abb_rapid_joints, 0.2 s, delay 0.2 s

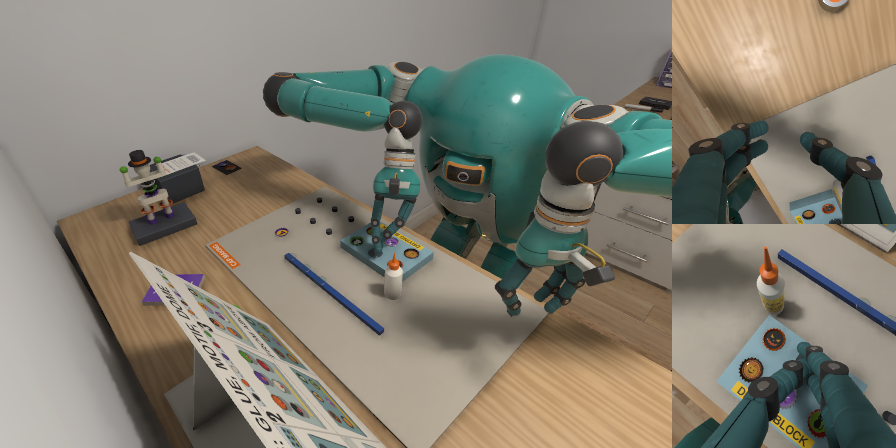R joints 118 45 -73 128 73 -82 162, 413 35 61, 36 24 -90, 63 -78 5, 0, tips 0 24 139, 12 23 157, -12 22 156. L joints 108 97 -64 118 -72 96 22, 428 319 117, 0 0 -100, 89 -45 0, 34, tips 0 26 146, 12 -25 147, -12 -25 147. Torso joints 382. Base. Camera 880 443 557, -51 -63 -59, -75 66 -5
T_ROB_R: MoveAbsJ [117.8,45.1,-73.2,128.3,72.7,-82.2,161.9], vmax, fine, tool0;
T_ROB_R: g_MoveTo 0.0;
T_ROB_R: Set_thumb [0.0,24.1,139.1];
T_ROB_R: Set_index [11.5,23.4,156.6];
T_ROB_R: Set_middle [-11.5,22.2,155.8];
T_ROB_L: MoveAbsJ [107.6,96.8,-63.6,117.9,-71.7,95.7,22.3], vmax, fine, tool0;
T_ROB_L: g_MoveTo 34.2;
T_ROB_L: Set_thumb [0.0,26.4,145.9];
T_ROB_L: Set_index [11.5,-24.9,146.5];
T_ROB_L: Set_middle [-11.5,-25.0,146.7];
Set_torso [382.5];
Set_base [0.0,0.0,0.0];

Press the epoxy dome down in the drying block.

T_ROB_R: MoveAbsJ [124.6,35.7,-81.7,127.4,67.4,-93.4,166.3], vmax, fine, tool0;
T_ROB_R: Set_thumb [0.0,35.7,128.4];
T_ROB_R: Set_index [11.5,15.4,156.6];
T_ROB_R: Set_middle [-11.5,17.7,155.4];
T_ROB_L: MoveAbsJ [107.5,96.8,-63.7,117.9,-71.7,95.6,22.2], vmax, fine, tool0;
T_ROB_L: g_MoveTo 34.5;
T_ROB_L: Set_thumb [0.0,26.6,146.1];
T_ROB_L: Set_index [11.5,-25.0,146.5];
T_ROB_L: Set_middle [-11.5,-24.3,146.6];
